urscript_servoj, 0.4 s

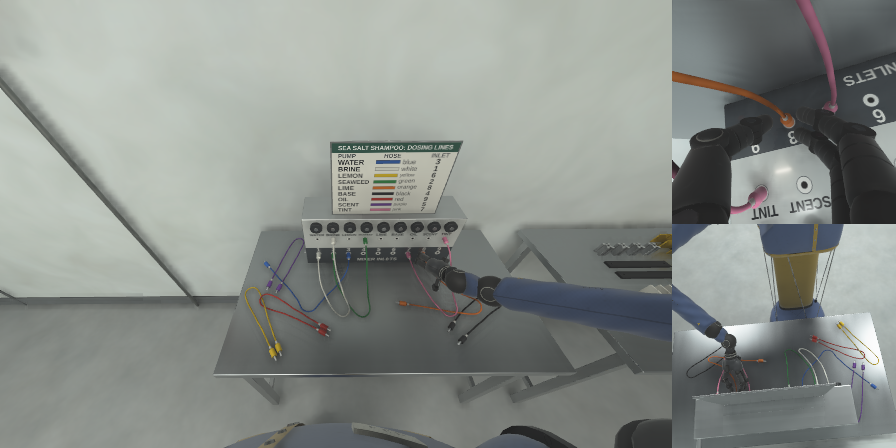R joints 52 69 -97 113 10 -46 16, 753 -425 942, 79 -3 -61, 24 93 27, 28, tips 0 -26 176, 15 25 178, -15 25 178. Torso joints 928. Base. Camera 138 -11 1749, 73 -1 -68, -1 -100 -1
servoj([0.9094, 1.2000, -1.6936, 1.9724, 0.1818, -0.8030, 0.2806])
rq_move(208)
set_thumb([0.000, -0.026, 0.176])
set_index([0.015, 0.025, 0.178])
set_middle([-0.015, 0.025, 0.178])
set_torso([0.928])
set_base([0.000, 0.000, 0.0000])

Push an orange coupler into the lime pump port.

servoj([0.9111, 1.3183, -1.7524, 2.1040, 0.2535, -0.7113, 0.1564])
set_torso([0.927])
set_base([0.000, 0.000, 0.0005])
